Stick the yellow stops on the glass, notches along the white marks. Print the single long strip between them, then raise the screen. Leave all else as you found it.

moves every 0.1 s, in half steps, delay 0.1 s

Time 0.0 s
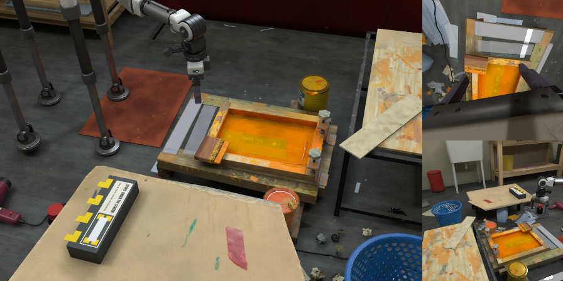C544 R475764586500600500496500600110e411697649

hold
B500499495
B502496481
B503492463
B505488447
B505486437
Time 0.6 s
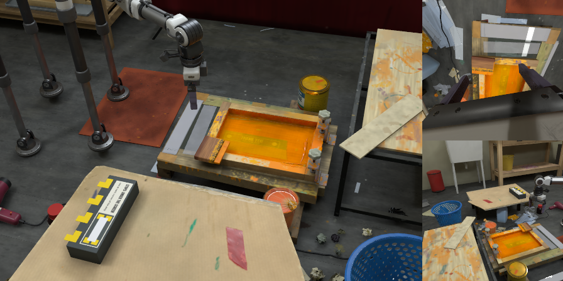C544 R471764573500600500504500600110e412697641

B505486433
B505487437
B504489448
B503492464
B501496482
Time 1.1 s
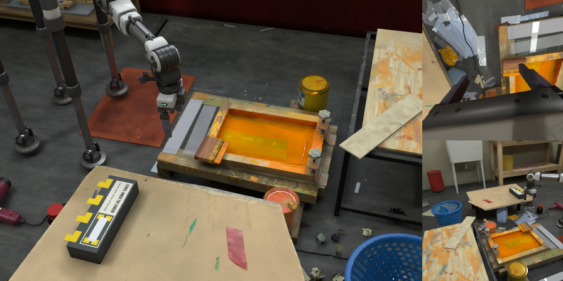C544 R456764545500600501524499597110e412697623

hold
hold
B500500500
hold
R501502498500504500500
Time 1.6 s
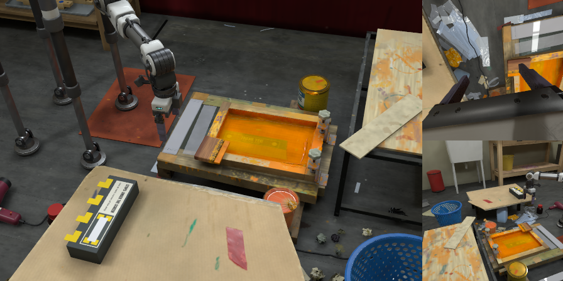C544 R455764544500600501525500597110e412697622

R500502494500510500500
R501504492497516501500
R500504487497520501500
R503506486496526501500
R504506482496532501500
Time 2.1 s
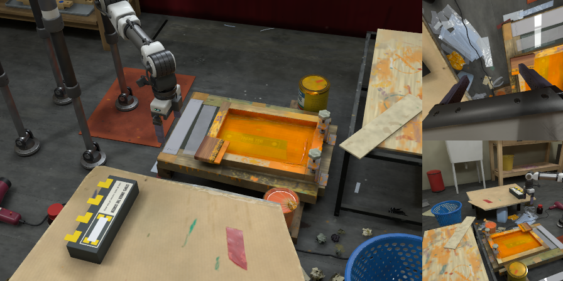C544 R456765541499600499538501592110e413697621

R506508483496536501500
R509508482496540501500e502500484
R511510483494544500500e502500484
R518510481494550498500e506498483
R519512482494556498500
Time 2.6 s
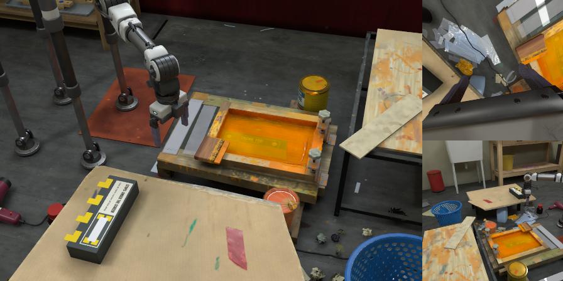C544 R458767537498600495569505573110e414697617

R523514485495556496500
R525516490493558495500
R531516492494560494500
R534518500496560494500
R537520505498562493500e524498498
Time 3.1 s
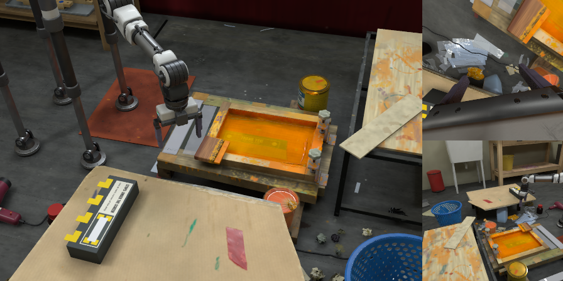C544 R464771534498600492594505534110e417697615

R538522512499562491500e526498503
R541528521499568491500e527498508
R547534530502574490500e528498510
R543534535501568492500e525498513
R532532535503560492500e519498513
